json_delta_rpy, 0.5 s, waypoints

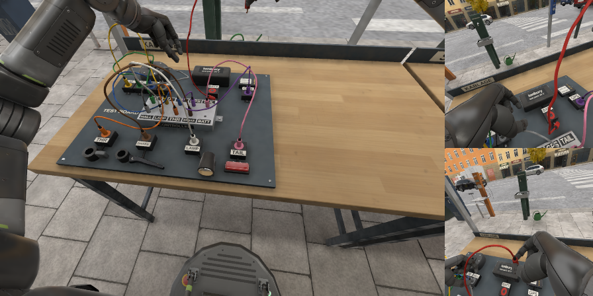R 677 13 288, 3 72 -70, 100 -4 0, 1, tips 14 35 124, 16 58 126, 7 44 66, -10 42 58, -21 41 53. L 650 214 161, 0 -41 -91, -100 0 0, 13, tips 15 -27 125, 15 -67 125, 6 -44 75, -10 -40 66, -21 -39 60. Base. Camera 151 11 418, 56 9 -82, 12 -99 -2

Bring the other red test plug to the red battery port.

{"right": {"position": {"x": -21.3, "y": 60.1, "z": 66.6}, "rotation": {"roll": 3.1, "pitch": 0.0, "yaw": -3.8}, "grip": 0.00, "thumb": {"thumb_x": 2.2, "thumb_y": 7.2, "thumb_z": -2.0}, "index": {"index_x": 0.9, "index_y": -6.9, "index_z": -2.0}, "middle": {"middle_x": 0.0, "middle_y": 0.0, "middle_z": 0.1}, "ring": {"ring_x": -0.1, "ring_y": -0.1, "ring_z": -0.1}, "little": {"little_x": 0.5, "little_y": 0.0, "little_z": 0.1}}, "left": {"position": {"x": -0.4, "y": 7.7, "z": 3.9}, "rotation": {"roll": -1.0, "pitch": 0.0, "yaw": 0.1}, "thumb": {"thumb_x": 0.2, "thumb_y": 0.1, "thumb_z": 0.0}, "index": {"index_x": -0.2, "index_y": -0.2, "index_z": 0.0}, "middle": {"middle_x": -0.1, "middle_y": 0.0, "middle_z": 0.1}, "ring": {"ring_x": -0.1, "ring_y": 0.1, "ring_z": -0.7}, "little": {"little_x": -0.6, "little_y": -0.1, "little_z": -0.6}}}
